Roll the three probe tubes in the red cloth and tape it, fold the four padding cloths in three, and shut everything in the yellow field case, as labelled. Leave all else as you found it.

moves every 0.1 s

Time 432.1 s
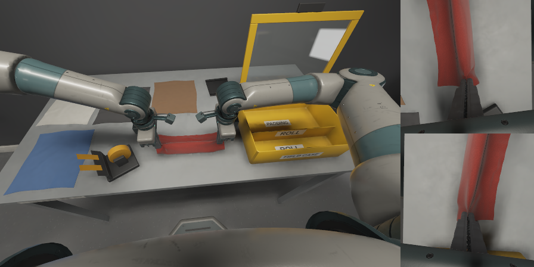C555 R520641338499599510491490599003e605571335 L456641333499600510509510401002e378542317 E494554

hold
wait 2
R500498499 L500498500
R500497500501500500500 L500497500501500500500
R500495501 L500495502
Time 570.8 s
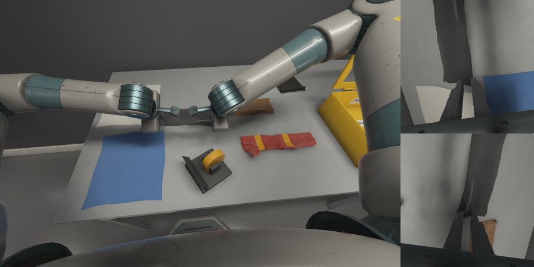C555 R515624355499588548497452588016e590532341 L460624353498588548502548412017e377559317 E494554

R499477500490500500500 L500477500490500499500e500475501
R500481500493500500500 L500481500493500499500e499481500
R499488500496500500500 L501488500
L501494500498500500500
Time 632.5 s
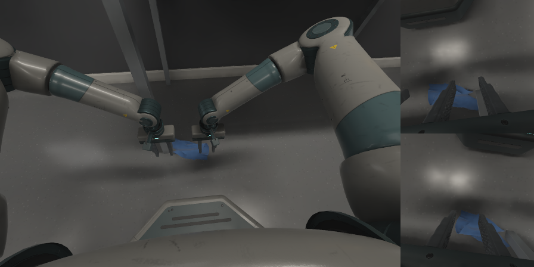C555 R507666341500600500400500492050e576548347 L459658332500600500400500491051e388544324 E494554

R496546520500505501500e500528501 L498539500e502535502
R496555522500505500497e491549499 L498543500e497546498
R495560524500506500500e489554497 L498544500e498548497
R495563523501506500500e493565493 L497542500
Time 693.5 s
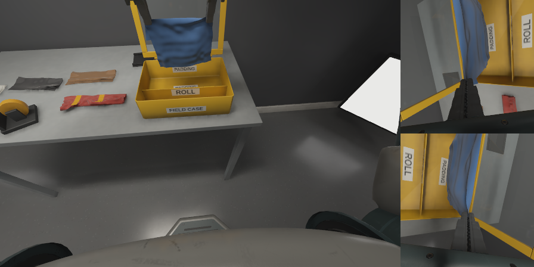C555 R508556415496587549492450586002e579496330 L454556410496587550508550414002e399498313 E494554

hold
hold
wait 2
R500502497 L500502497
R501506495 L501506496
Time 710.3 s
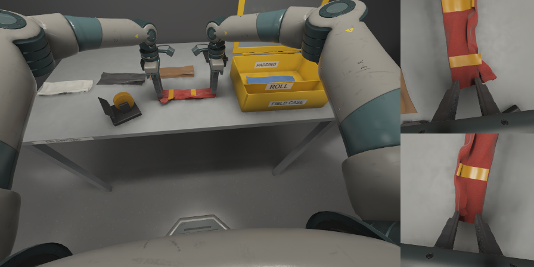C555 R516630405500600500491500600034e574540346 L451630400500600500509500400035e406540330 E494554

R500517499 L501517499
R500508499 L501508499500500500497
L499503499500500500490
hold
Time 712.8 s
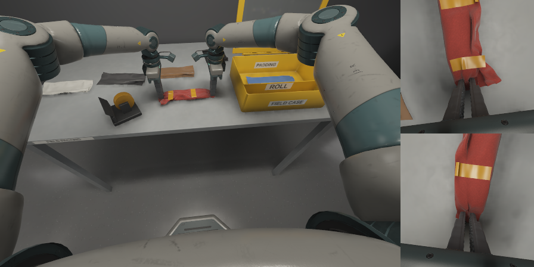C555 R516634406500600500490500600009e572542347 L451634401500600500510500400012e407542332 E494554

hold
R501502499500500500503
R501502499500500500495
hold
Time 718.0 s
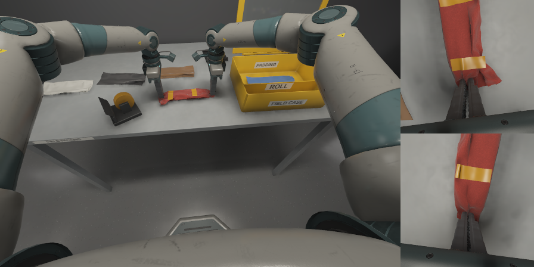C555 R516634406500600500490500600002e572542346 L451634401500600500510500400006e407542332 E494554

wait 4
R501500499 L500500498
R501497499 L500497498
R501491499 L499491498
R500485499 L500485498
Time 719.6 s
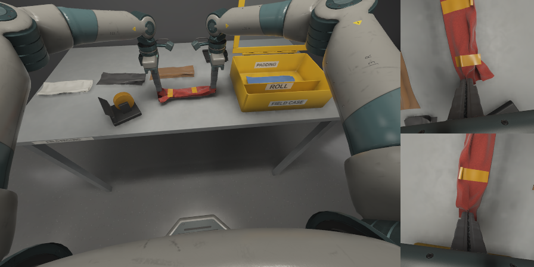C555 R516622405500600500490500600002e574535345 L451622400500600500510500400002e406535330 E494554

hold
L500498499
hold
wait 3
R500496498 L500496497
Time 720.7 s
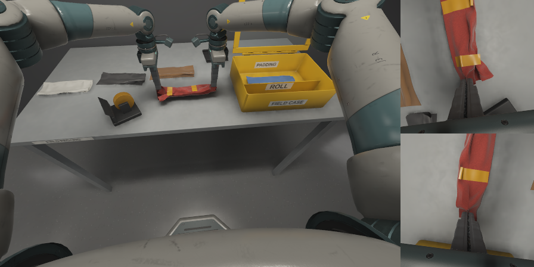C555 R516618403500600500490500600002e576533344 L451618398500600500510500400002e404533329 E494554

R502468485 L501469484
R502466483 L501466483
R502466481 L502466482
R502466480 L502466481e495477492
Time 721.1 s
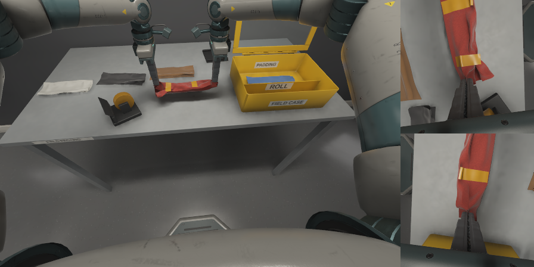C555 R516609399500600500490500600002e579527342 L452609394500600500510500400002e401526326 E494554

R503467480 L502466480e494477491
R503467479 L502466479
R503468478 L502467478
R502470479e507481492 L502470479
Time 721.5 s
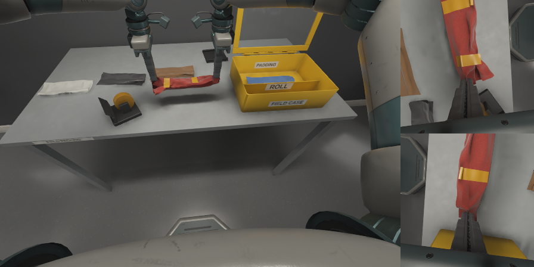C555 R517600393500600500490500600002e584520340 L452600388500600500510500400002e398519323 E494554

R502473481 L502473480
R501479484 L502479484
R501485489 L501485489
R501491492 L500492493
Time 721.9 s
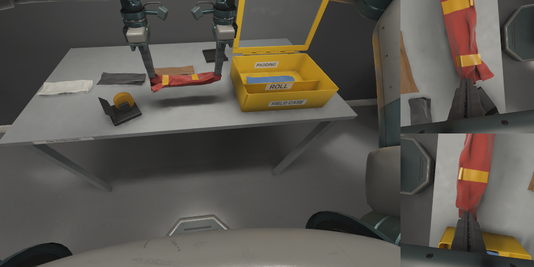C555 R517592388500600500490500600002e586515338 L453592383500600500509500400002e396514320 E494554

hold
hold
R500498499 L500498498
hold
hold
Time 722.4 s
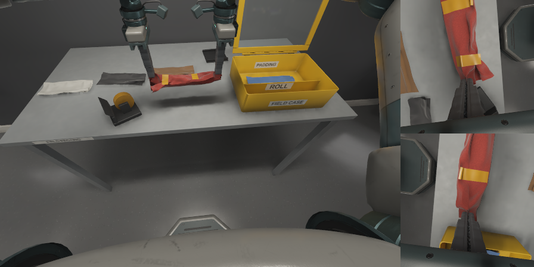C555 R518592387500600500490500600002e586514337 L453592382500600499510499400002e395514320 E494554

hold
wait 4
B500499500
hold
B500498500
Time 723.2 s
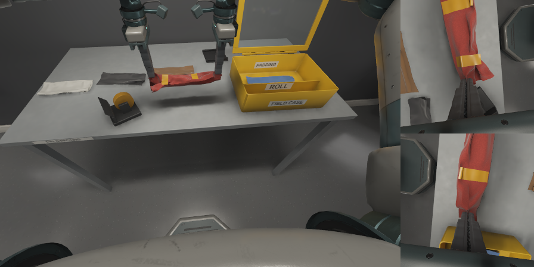C555 R518592387500600500490500600002e586514337 L453592382500600499510499400002e395514320 E494554

B500498500
B500497500
B500497500
B500496500
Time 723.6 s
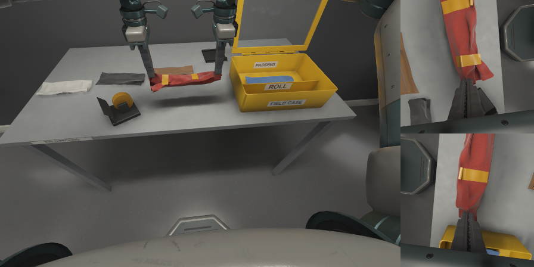C555 R518592387500600500490500600002e586514337 L453592382500600499510499400002e395514320 E494554

B500496500
B500496500
B500496500
B500495500
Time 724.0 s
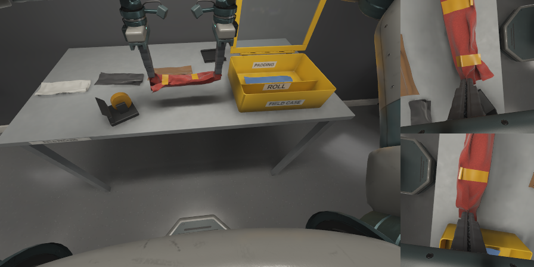C555 R518592387500600500490500600002e586514337 L453592382500600499510499400002e395514320 E494554

B500495500
B500495500
B500495500
B500494500
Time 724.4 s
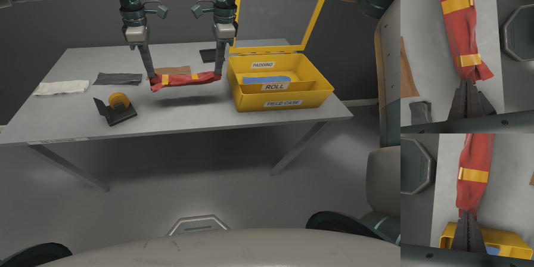C555 R518592387500600500490500600002e586514337 L453592382500600499510499400002e395514320 E494554

B500494500
B500494500
B500494500
B500494500
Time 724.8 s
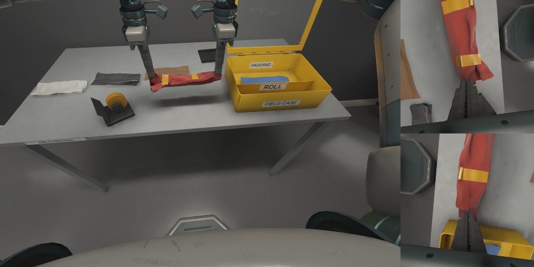C555 R518592387500600500490500600002e586514337 L453592382500600499510499400002e395514320 E494554

B500495500
B500495500
B500495500
B500494500
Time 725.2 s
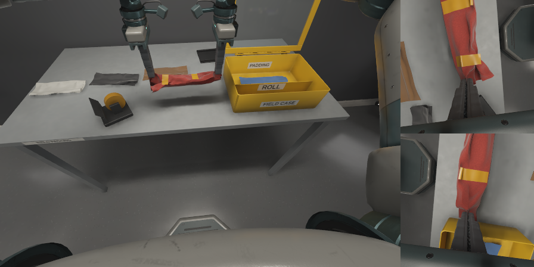C555 R518592387500600500490500600002e586514337 L453592382500600499510499400002e395514320 E494554

B500495500
B500495500
B500495500
B499495500
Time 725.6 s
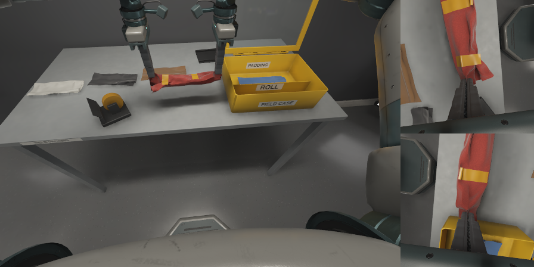C555 R518592387500600500490500600002e586514337 L453592382500600499510499400002e395514320 E494554

B499496500
B500497500
B501497500
B500497500
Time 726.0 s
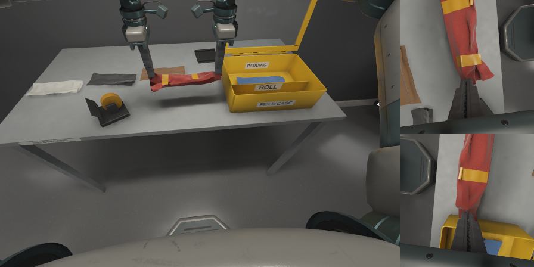C555 R518592387500600500490500600002e586514337 L453592382500600500510500400002e395514320 E494554

hold
B500498500
hold
B500498500
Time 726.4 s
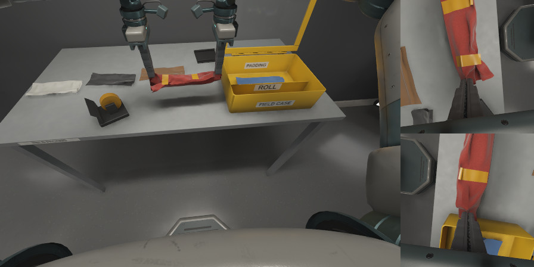C555 R518592387500600500490500600002e586514337 L453592382500600500510499400002e395513320 E494554

hold
hold
hold
hold
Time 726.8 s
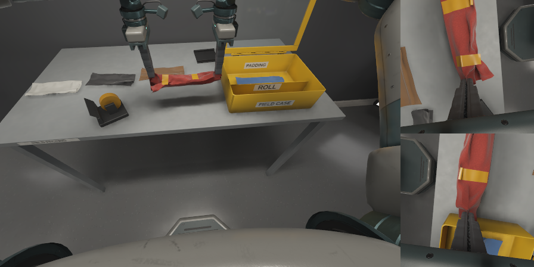C555 R518592387500600500490500600002e586514337 L453592382500600499510499400002e395514320 E494554

B500499500
B500498500
B500497500
B500497500
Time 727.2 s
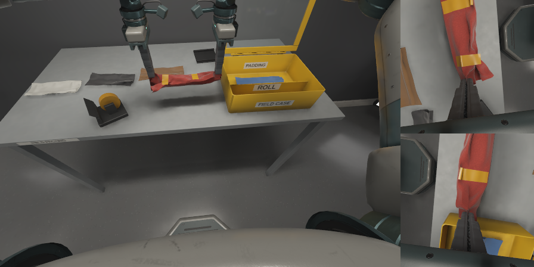C555 R518592387500600500490500600002e586514337 L453592382500600499510499400002e395514320 E494554

B500497500
B500497500
B500496500
B500496500
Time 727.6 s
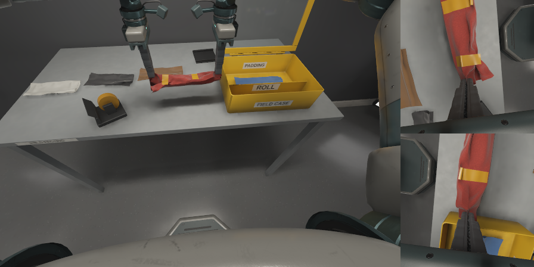C555 R518592387500600500490500600002e586514337 L453592382500600499510499400002e395514320 E494554

B500496500
B500495500
B500495500
B500495500
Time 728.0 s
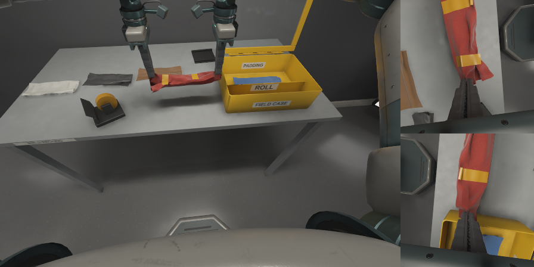C555 R518592387500600500490500600002e586514337 L453592382500600499510499400002e395514320 E494554

B500495500
B500494500
B500494500
B500494500
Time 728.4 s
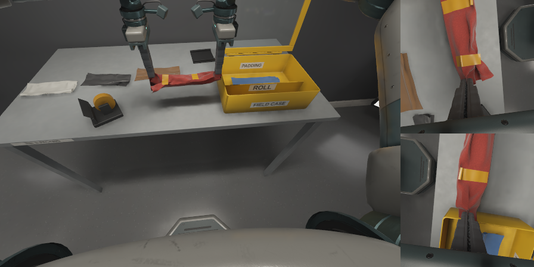C555 R518592387500600500490500600002e586514337 L453592382500600499510499400002e395514320 E494554

B500494500
B500494500
B500495500
B500495500
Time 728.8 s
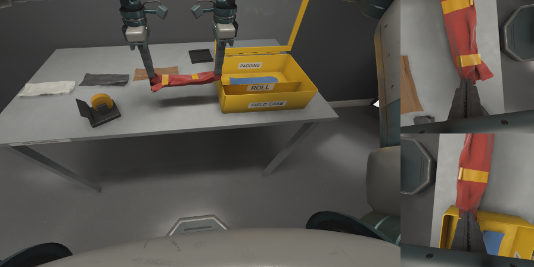C555 R518592387500600500490500600002e586514337 L453592382500600499510499400002e395514320 E494554

B500495500
B500494500
B500495500
B500495500
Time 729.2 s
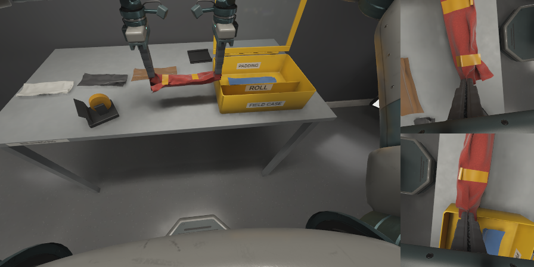C555 R517592387500600500490500600002e586514337 L453592382500600499510499400002e395514320 E494554

B500496500
B500496500
B499496500
B499496500
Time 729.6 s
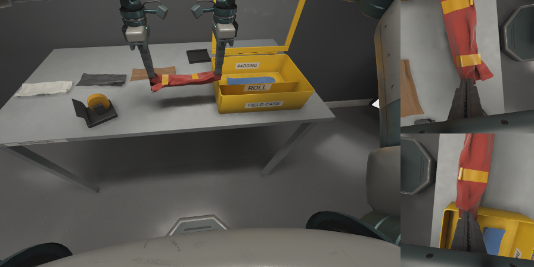C555 R518592387500600500490500600002e586514337 L453592382500600499510499400002e395513320 E494554

hold
B501498500
B500498500
hold
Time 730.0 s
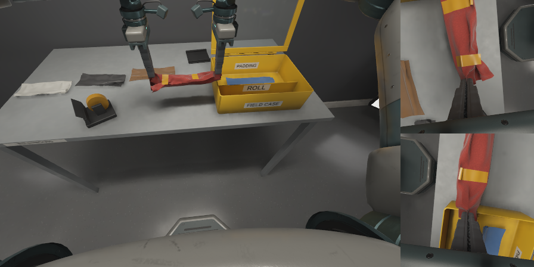C555 R518592387500600500490500600002e586514337 L453592382500600499510499400002e395513320 E494554

B500499500
hold
hold
hold
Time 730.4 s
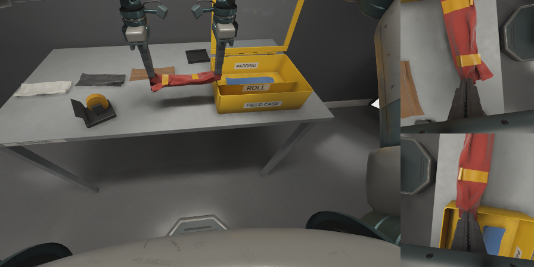C555 R518592387500600500490500600002e586514337 L453592382500600499510499400002e395513320 E494554

B500499500
hold
B500498500
B500497500
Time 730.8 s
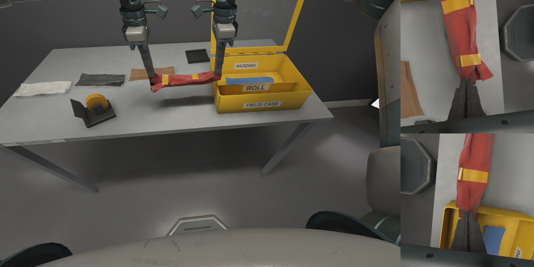C555 R518592387500600500490500600002e586514337 L453592382500600499510499400002e395514320 E494554

B500497500
B500497500
B500497500
B500496500
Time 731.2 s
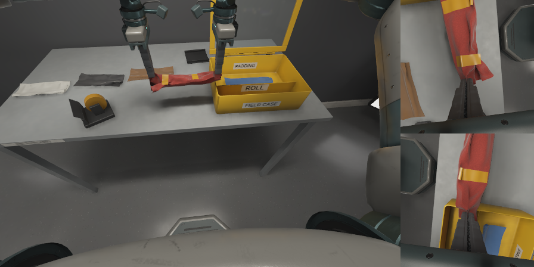C555 R518592387500600500490500600002e586514337 L453592382500600499510499400002e395514320 E494554

B500496500
B500495500
B500495500
B500495500
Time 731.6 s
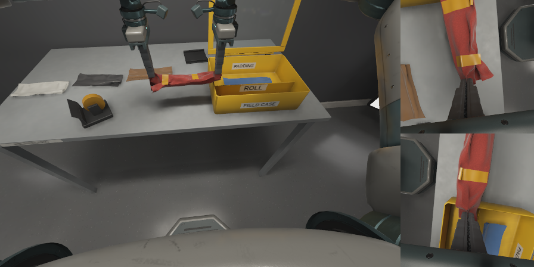C555 R518592387500600500490500600002e586514337 L453592382500600499510499400002e395514320 E494554

B500495500
B500494500
B500494500
B500494500
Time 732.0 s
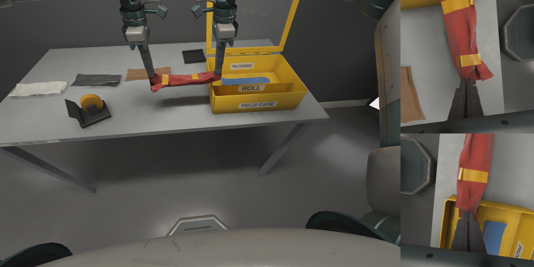C555 R518592387500600500490500600002e586514337 L453592382500600499510499400002e395514320 E494554

B500495500
B500494500
B500494500
B500494500
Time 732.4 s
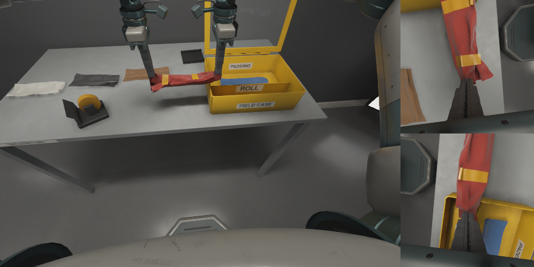C555 R518592387500600500490500600002e586514337 L453592382500600499510499400002e396514320 E494554

B500495500
B500495500
B500495500
B500495500
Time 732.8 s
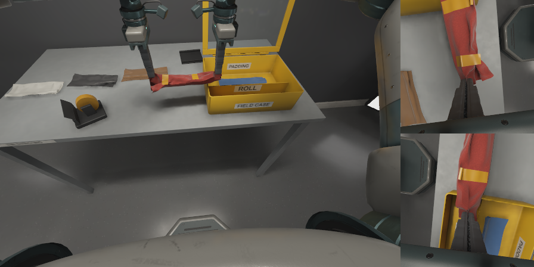C555 R518592387500600500490500600002e586514337 L453592382500600499510499400002e395514320 E494554

B499495500
B499496500
B500496500
B501496500
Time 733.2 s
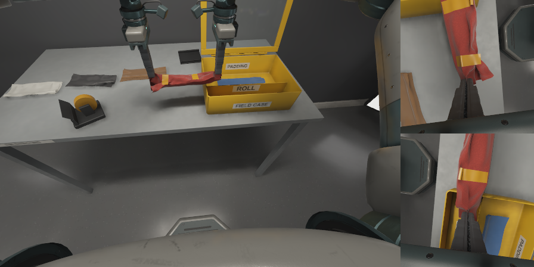C555 R518592387500600500490500600002e586514337 L453591382500600500510500400002e395514320 E494554

B500497500
B500497500
hold
B500498500
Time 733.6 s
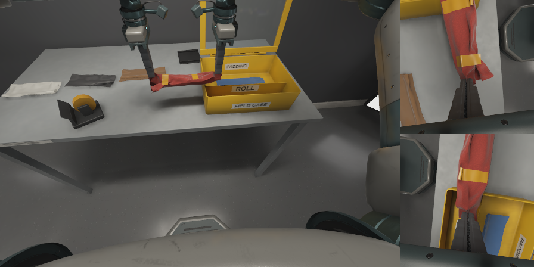C555 R517592387500600500490500600002e586514337 L453592382500600499510499400002e395514320 E494554

hold
B500499500
hold
hold
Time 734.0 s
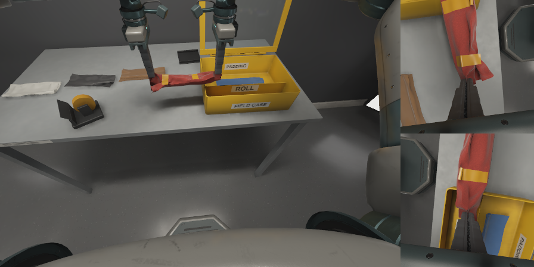C555 R518592387500600500490500600002e586514337 L453592382500600499510499400002e395514320 E494554

B500499500
hold
B500498500
hold
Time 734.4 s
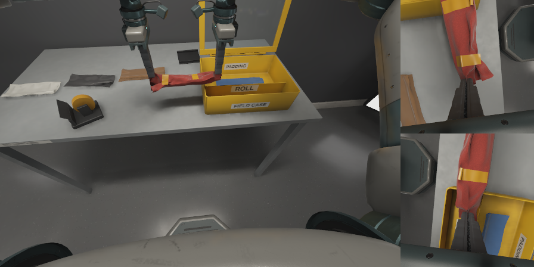C555 R518592387500600500490500600002e586514337 L453592382500600499510499400002e395514320 E494554

B500498500
B500497500
B500496501
B500496501
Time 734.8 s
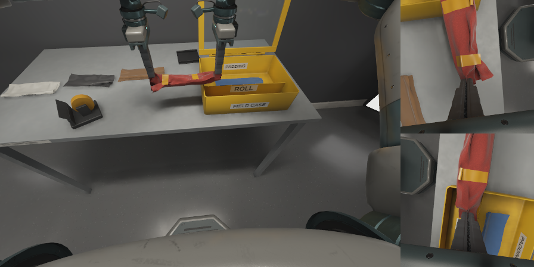C555 R518592387500600500490500600002e586514337 L453592382500600499510499400002e395514320 E494554

B500496500
B500496499
B500496500
B500496500
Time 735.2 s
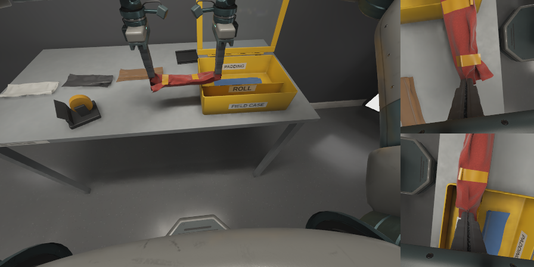C555 R518592387500600500490500600002e586514337 L453592382500600499510499400002e395514320 E494554

B500495500
B500495500
B500494500
B500494500
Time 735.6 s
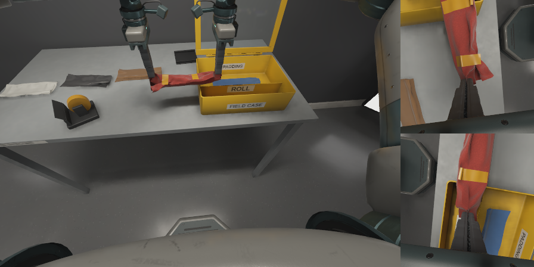C555 R518592387500600500490500600002e586514337 L453592382500600499510499400002e395514320 E494554

B500494500
B500495500
B500494500
B499494500
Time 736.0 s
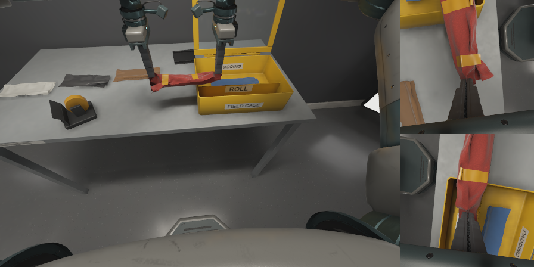C555 R518592387500600500490500600002e586514337 L453592382500600499510499400002e395514320 E494554

B499494500
B500495500
B500495500
B500495500
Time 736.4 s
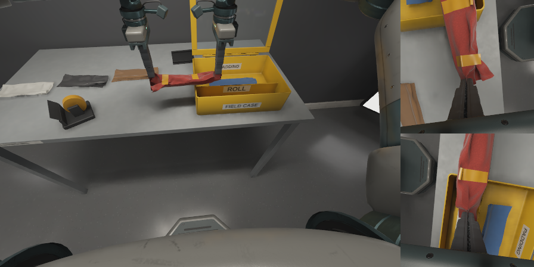C555 R518592387500600500490500600002e586514337 L453592382500600500510500400002e395514320 E494554

B500495500
B500495500
B500495500
B500496500
